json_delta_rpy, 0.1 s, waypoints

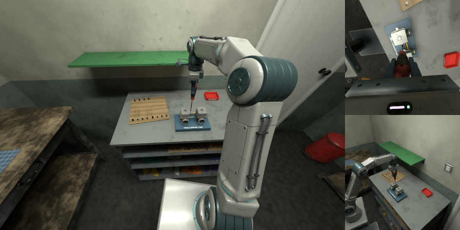R 575 119 297, -1 -5 -100, 100 -4 0, 31. Camera 4 161 671, 69 9 -72, 13 -99 0

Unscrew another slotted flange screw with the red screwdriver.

{"arm": {"position": {"x": 4.0, "y": -1.9, "z": -0.1}, "rotation": {"roll": -0.3, "pitch": -0.1, "yaw": -51.3}, "grip": 0.21}}
